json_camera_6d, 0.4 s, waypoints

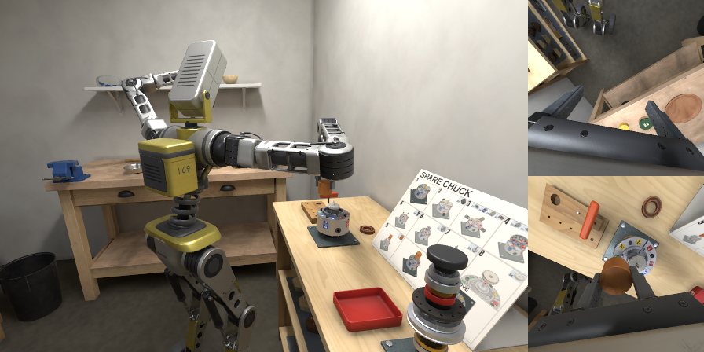R 224 31 1003, 2 96 29, 74 18 -64, 48. L -317 -291 1359, 3 96 28, -78 -16 60, 110. Base. Camera 509, -3 -96 -28
{"right": {"position": [0.224, 0.031, 1.003], "rotation": [0.667, -0.230, 0.709, 0.745, 0.175, -0.644], "gripper": 0.048}, "left": {"position": [-0.317, -0.291, 1.359], "rotation": [-0.623, 0.236, -0.746, -0.782, -0.157, 0.604], "gripper": 0.110}, "base": [0.000, 0.000, 0.000]}

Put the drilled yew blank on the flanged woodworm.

{"right": {"position": [0.248, 0.050, 0.966], "rotation": [0.631, -0.236, 0.739, 0.775, 0.156, -0.612], "gripper": 0.038}, "left": {"position": [-0.317, -0.291, 1.359], "rotation": [-0.623, 0.236, -0.745, -0.782, -0.157, 0.604], "gripper": 0.110}, "base": [0.000, 0.000, 0.000]}
